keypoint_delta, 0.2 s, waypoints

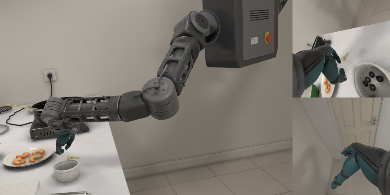R 503 66 1850, -4 68 73, 100 7 -1, 96, tips 15 -12 123, 21 106 124, 4 106 125, -13 107 122. L -352 424 1051, -37 93 8, -24 -1 -97, 10, tips 18 -29 106, 18 -65 108, 7 -43 74, -10 -40 66. Base. Camera 490, -2 23 97, 100 9 0

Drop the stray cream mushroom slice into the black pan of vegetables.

R500500500 L476499535534512499536511498t500500500m500500500r500500500 B500500500
